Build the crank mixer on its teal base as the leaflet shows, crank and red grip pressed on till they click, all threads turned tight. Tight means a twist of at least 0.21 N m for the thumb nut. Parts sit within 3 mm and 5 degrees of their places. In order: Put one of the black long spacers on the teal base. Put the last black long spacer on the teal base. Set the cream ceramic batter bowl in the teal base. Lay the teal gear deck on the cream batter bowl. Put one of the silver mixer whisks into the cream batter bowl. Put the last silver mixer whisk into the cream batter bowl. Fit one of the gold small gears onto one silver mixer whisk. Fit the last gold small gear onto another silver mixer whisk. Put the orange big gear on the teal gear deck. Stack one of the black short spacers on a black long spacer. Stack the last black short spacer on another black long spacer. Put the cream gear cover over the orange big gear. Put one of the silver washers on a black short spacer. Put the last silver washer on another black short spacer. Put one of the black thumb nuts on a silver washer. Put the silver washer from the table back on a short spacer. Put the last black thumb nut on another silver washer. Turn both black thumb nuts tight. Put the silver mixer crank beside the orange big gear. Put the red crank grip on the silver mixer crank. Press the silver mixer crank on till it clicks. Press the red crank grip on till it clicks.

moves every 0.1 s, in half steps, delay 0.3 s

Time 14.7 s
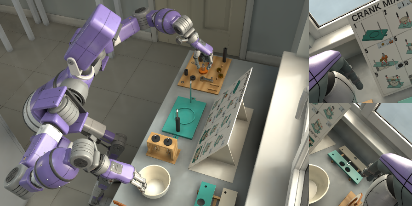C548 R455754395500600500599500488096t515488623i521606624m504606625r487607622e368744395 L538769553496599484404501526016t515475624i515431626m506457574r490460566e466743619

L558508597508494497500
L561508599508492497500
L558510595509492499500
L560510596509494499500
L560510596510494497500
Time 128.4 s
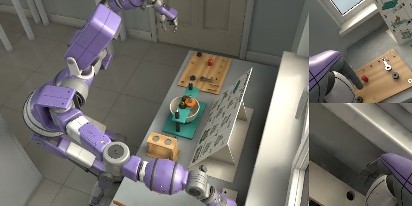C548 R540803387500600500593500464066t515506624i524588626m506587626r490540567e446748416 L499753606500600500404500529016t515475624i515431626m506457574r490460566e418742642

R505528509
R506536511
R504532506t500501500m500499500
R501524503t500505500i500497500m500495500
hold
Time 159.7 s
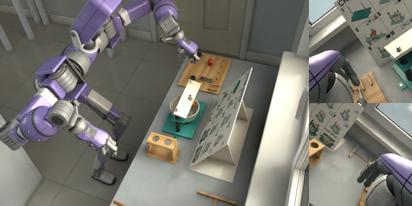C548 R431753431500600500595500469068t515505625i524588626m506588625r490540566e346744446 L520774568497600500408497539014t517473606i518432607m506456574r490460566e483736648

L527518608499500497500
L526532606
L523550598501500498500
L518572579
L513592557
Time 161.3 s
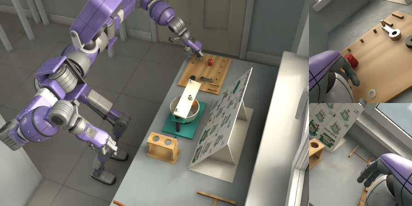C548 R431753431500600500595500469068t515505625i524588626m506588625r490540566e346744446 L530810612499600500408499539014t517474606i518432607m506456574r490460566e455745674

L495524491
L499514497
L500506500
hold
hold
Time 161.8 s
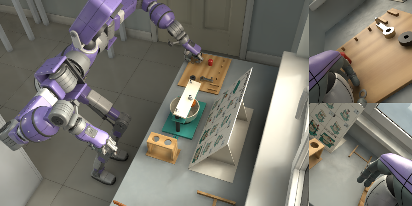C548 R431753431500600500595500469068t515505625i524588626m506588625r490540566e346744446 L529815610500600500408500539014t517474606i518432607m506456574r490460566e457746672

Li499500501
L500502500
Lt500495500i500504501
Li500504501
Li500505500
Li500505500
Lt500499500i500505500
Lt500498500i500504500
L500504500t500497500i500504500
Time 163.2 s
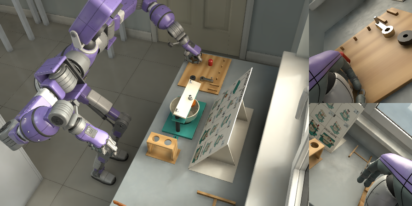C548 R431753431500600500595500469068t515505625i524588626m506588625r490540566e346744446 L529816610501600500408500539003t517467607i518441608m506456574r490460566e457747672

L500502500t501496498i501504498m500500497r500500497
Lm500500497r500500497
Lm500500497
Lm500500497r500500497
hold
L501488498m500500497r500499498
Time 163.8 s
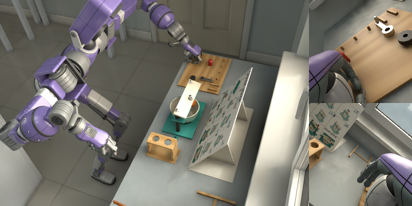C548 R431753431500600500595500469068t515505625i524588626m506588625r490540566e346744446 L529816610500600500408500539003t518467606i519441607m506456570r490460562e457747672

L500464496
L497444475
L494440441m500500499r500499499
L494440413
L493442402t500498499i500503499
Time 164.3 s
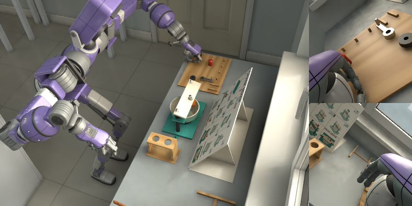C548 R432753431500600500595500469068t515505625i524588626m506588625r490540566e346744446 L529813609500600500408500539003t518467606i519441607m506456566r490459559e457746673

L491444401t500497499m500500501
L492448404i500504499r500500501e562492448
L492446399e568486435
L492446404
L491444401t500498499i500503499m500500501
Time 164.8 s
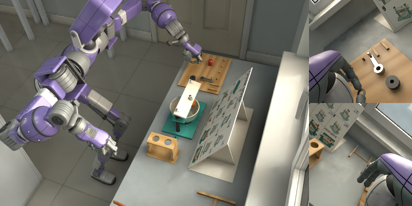C548 R432753430500600499595500469068t515505625i524588626m506588625r490540566e346744446 L527798589500600501408500539003t517467606i518441608m507456565r490458558e468746665

L491444401r500501501
L491448401m500500502
L493446402r500501501
L492448404e536470411
L491446401498500499500e530464406
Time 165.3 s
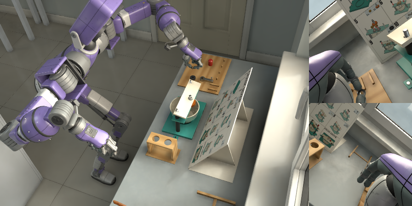C548 R431753431500600499595500469068t515505625i524588626m506588625r490540566e346745445 L525783563500600501408500539003t517467607i518442608m507456566r490458559e485742646

L494468420e520476426
L496502451
L498520478
L499514493
hold
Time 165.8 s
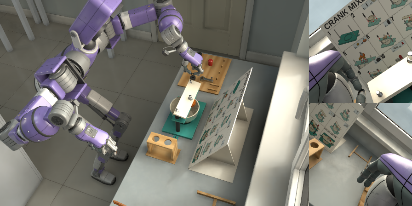C548 R431753430500600499595500469068t515505625i524588626m506588625r490540566e346744446 L523771540500600500408500539003t517467607i518442608m507456568r490459560e494735623

hold
hold
L500502500499500502500
L496504500498500504500
L492504499498500506500
L490504498498500506500
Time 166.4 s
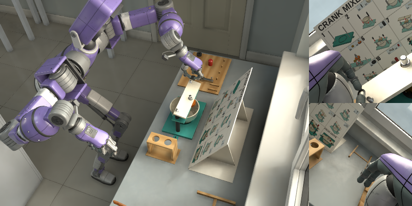C548 R431753431500600500595500469068t515505625i524588626m506588625r490540566e346744446 L523773535500600500408500539003t517467607i518442608m507456568r490459560e495736620

L492508499
L497510501
L500512500
L500512500
L500512500
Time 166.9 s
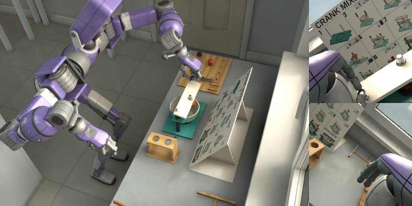C548 R431753431500600500595500469068t515505625i524588626m506588625r490540566e346744446 L521774535497600498408498538003t517467607i518442608m507456568r490459560e495737621

L500512500
L500512500
L500512500
L500508500
hold
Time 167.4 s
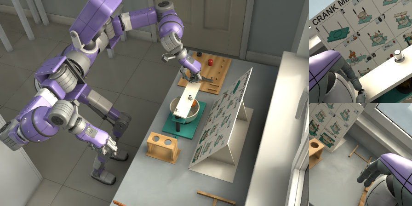C548 R431753431500600500595500469068t515505625i524588626m506588625r490540566e346744446 L521777535497600498408498539003t517467607i518442608m507456568r490459560e495738621

hold
hold
Lt500499500i500501500
Lt500501500i500499500
hold
Lt500503500i500498500
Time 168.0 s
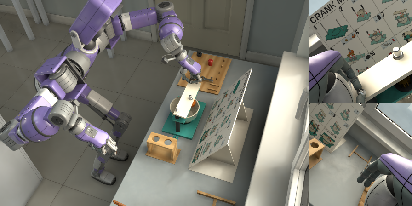C548 R431753431500600500595500469068t515505625i524588626m506588625r490540566e346744446 L521779535497600498408498539003t517467607i518442608m507456568r490459560e495739621

Lt500504501i500497500
Lt500506502i499495500
Lt500505501
Lt500504500
Lt500500499i500498500m500500502r500500502
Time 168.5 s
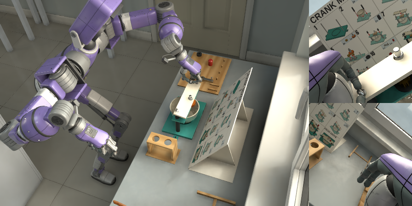C548 R431753431500600500595500469068t515505625i524588626m506588625r490540566e346744446 L521779535497600498408498539006t517469607i518440608m507456568r490459560e495739621

L500498500t500497499m500500504r500501504
L500478500i500500499m500500505r500501505
L500456500
L500446500m500500502r500500502
L500450500m500500501r500500501e498468495
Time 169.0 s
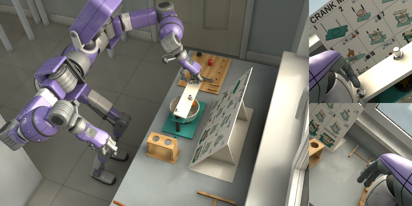C548 R431753431500600500595500469068t515505625i524588626m506588625r490540566e346744446 L521779535497600498408498539012t517473607i518435608m507456570r490459562e495739621

L500468500m500500501r500500501e498480499
Le499490497
hold
hold
hold
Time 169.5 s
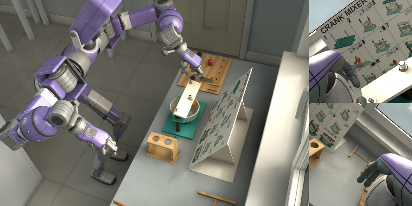C548 R431753431500600499595500469068t515505625i524588626m506588625r490540566e346744446 L521768535497600498408498539010t517471607i518435608m507456573r490460565e494733620

hold
Lt500500501i500499502m500500501
Lt501506508i499492510m499500510
Lt501520517i500478517m498492530
Lt500533516i503466514m499466546
Lt500533508i504469505m500445539
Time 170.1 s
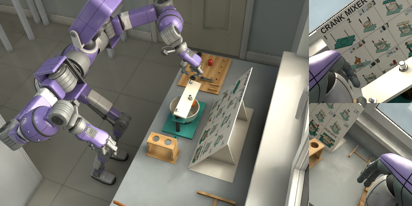C548 R431753431500600500595500469068t515505625i524588626m506588625r490540566e346744446 L521768535497600498408498539010t517471607i517435609m507456574r490460566e494733620

Lt497522500i506483499m502448520
Lt497511498i504493499m502468504
Li503498500m501486500
hold
hold
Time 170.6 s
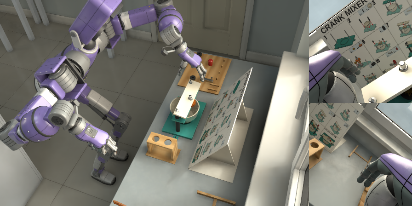C548 R431753431500600500595500469068t515505625i524588626m506588625r490540566e346744446 L521768535497600498408498539096t517510624i522396624m506402626r490460566e494733620

L503506514500508500500t500496501i500507501m500504499
L506514533498516499500t500490502i500512501m500510500
L509522551499526497500t500488502i500512501m500511500
L511526563501532498500t500487500i500511500m500512500
L513528568501536498500t500490500i500511500m500512500
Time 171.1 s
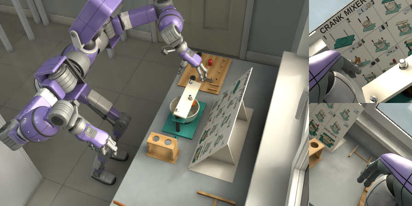C548 R431753430500600500595500469068t515505625i524588626m506588625r490540566e346744446 L521769537497600499409498542096t515510623i524399625m506396625r490460566e494734621

L513528568500536500500t500491500i500510500m500512500
L513530568500536500500t500489500i500511500m500512500
L514532571501538498500t500489500i500511500m500512500
L513530568499536497500t500491500i500505500m500505500
L512532570501536498500t500493500i500504500m500505500
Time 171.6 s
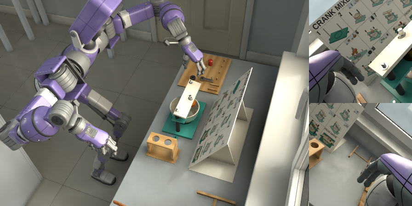C548 R431753431500600500595500469068t515505625i524588626m506588625r490540566e346744446 L524775554498600499426499567062t515493625i524417626m506415625r490460566e488740640

L512542570501536498500t500498500m500503500
L512554565501536498500t500497500
L510574549500528500500t500496499i500503499m500502499r500500499e476514527
L509586532500518500500t500498500i500501500m500501500r500500501
L504580517r500500501
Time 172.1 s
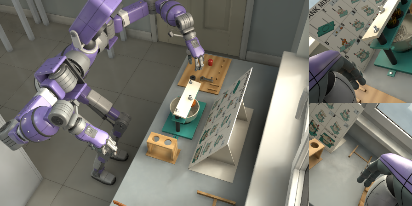C548 R431753431500600500595500469068t515505625i524588626m506588625r490540566e346744446 L527785572500600499451500587041t515482625i524426626m506426625r490460566e478745655

L500556506t500501500i500499500r500500501
L500530500
hold
hold
hold
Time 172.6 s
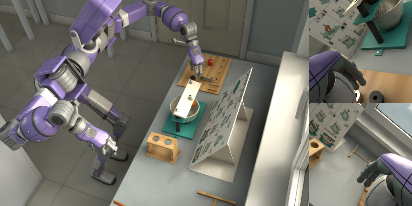C548 R431753431500600500595500469068t515505625i524588626m506588625r490540566e346744446 L529803578500600499461500592037t515480625i524427625m506427625r490460567e475750658

L489516495
L481530492
L485538494
L493530497t500497500i500502500m500503500
L496520498500502500500t500495500i500504500m500505500
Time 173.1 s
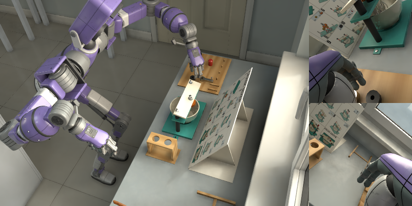C548 R431753431500600500595500469068t515505625i524588626m506588625r490540566e346744446 L527806577500600500461500592038t515480624i524427625m506427625r490460567e475750658

Lt500495500i500504500m500505500
Lt500496500i500504500m500505500
Lt500496500i500504500m500505500
Lt500496500i500504500m500505500
Lt500501500i500504500m500501500
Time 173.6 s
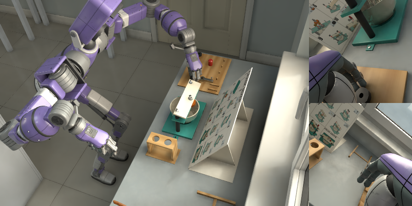C548 R431753431500600500595500469068t515505625i524588626m506588625r490540566e346744446 L526811577500600500462500593029t515475624i524431625m506432625r490460567e475752658

Li500504500
Li500505500
Li500503500
Lt500492499m500504499r500500499
Lt501487498i499502499m500505498r500500497
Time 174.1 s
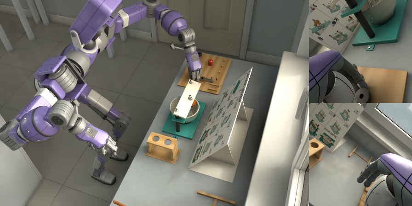C548 R431753431500600500595500469068t515505625i524588626m506588625r490540566e346744446 L526811577500600500462500593025t515476625i524436625m506435626r490460567e475752658

Lt501488498
Lt501488497i499504498m500505498r500500497
Lt501488497i499506498m499507498r500500497
Lt501487496i499507498m499508497r500500497
Lt501487496r500500497
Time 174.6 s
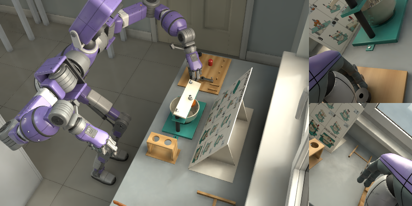C548 R431753431500600500595500469068t515505625i524588626m506588625r490540566e346744446 L526811577500600500462500593022t515473625i523436626m506435625r490460564e475752658

Lt501486496r500500497
L500496500i499507498
L500476500t501485496r500499497
L500450500m500508497
L501422498
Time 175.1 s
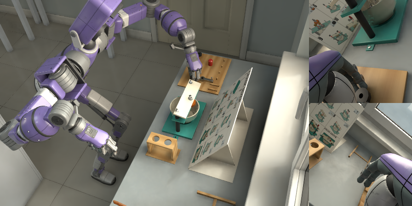C548 R431753431500600500595500469068t515505625i524588626m506588625r490540566e346744446 L526811577500600500462500593021t516473624i523437625m506436625r490460559e475752658

L500402496t500484496i499508498r500499499e501470503
L497396486500496500500e509466493
L492398473502492501500t500483495r500498499
L487406452502488501500t501483495i499508497m500509496
L485418436500484500500
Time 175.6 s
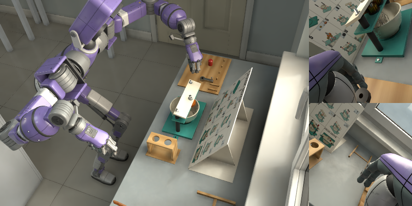C548 R431753431500600500595500469068t515505625i524588626m506588625r490540566e346744446 L526796576500600499462501592021t515473624i523437625m506436625r490459557e475748659

L481434421500478500500t501482495
L478450411500476500500
L476466401500474500500t501481494e543470427
L474476399498472499500
L475480397498472499500
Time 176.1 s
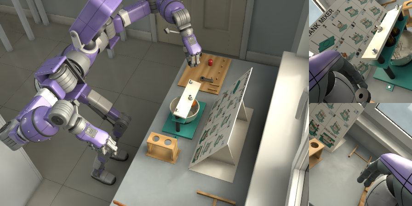C548 R431753431500600499595500469068t515505625i524588626m506588625r490540566e346744446 L522772560500600500448500586021t515473624i524438625m506436625r490457556e482741650

L474484399500472500500
L473482396500472500500e529470393
L474482394498472499500e518466388
L474482394498472499500
L473482396500472500500
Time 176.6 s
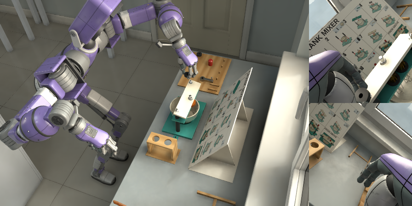C548 R432753431500600499595500469068t515505625i524588626m506588625r490540566e346744446 L516766534500600500429500570021t515472624i524437625m506436625r490457556e493735628

L473480396500472500500
L474486399498472499500
L476502406499474497500e474484394
L479522418501478498500e471492406
L488538450500488500500
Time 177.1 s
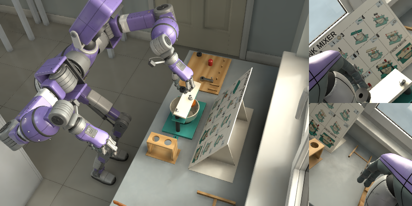C548 R431753431500600499595500469068t515505625i524588626m506588625r490540566e346745446 L509761506500600500413500550021t515472624i524437625m506436625r490457556e494727597

L495544481
L501532498498500499500
hold
hold
hold
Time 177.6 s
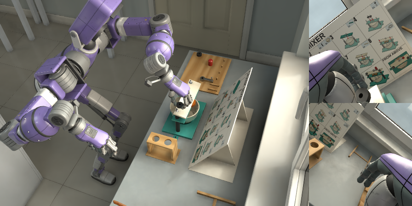C548 R432753430500600499595500469068t515505625i524588626m506588625r490540566e346744446 L506768492500600500408500538021t515472624i524437625m506436625r490457556e490727577

L497500501
L494500500
L490502498
L488502497
L487502499502500501500
L487502499
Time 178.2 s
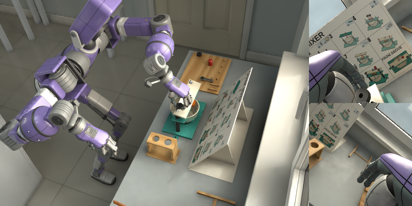C548 R432753431500600500595500469068t515505625i524588626m506588625r490540566e346744446 L505769492500600500408501539021t515472624i524437625m506436625r490457556e490728577

L492504499
L496508498
L500512500
L500512500
L500512500
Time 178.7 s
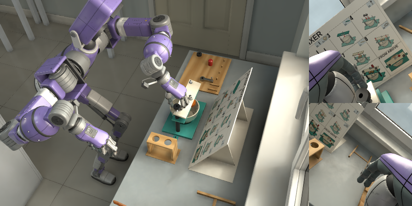C548 R431753431500600500595500469068t515505625i524588626m506588625r490540566e346744446 L502769492500600500408500539021t515472624i524437625m506436625r490457556e490728576

L500512500
L500500500
hold
hold
hold
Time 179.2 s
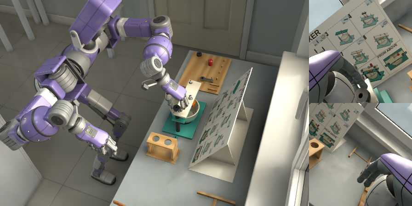C548 R431753431500600499595500469068t515505625i524588626m506588625r490540566e346744446 L502771492501600500408500539021t515472624i524438625m506436624r490457556e490729576

hold
hold
L504492502
L506486500
L514484502
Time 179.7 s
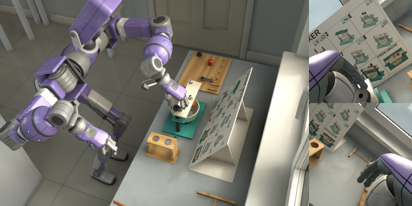C548 R431753431500600500595500469068t515505625i524588626m506588625r490540566e346744446 L502771492500600500408500539021t515472624i524438625m506436625r490457556e490729576

L519490501501500498500
L514496502
hold
hold
L500500500
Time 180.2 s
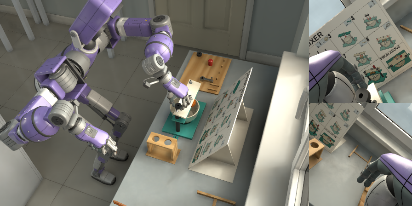C548 R431753431500600500595500469068t515505625i524588626m506588625r490540566e346744446 L504768492500600501408500539021t515472624i524438625m506436625r490457556e490728577

hold
L496500500
L492502499
L488504497501500503500
L488504497
L489502500
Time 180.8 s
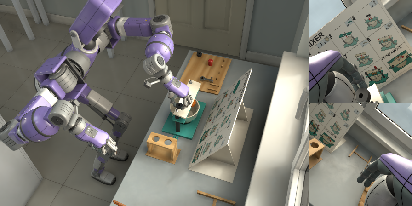C548 R432753431500600500595500469068t515505625i524588626m506588625r490540566e346744446 L505768492501600501408500539021t515472624i524438625m506436625r490457556e490728577

L494506500
L498510499
L500512500
L500512500
L500512500
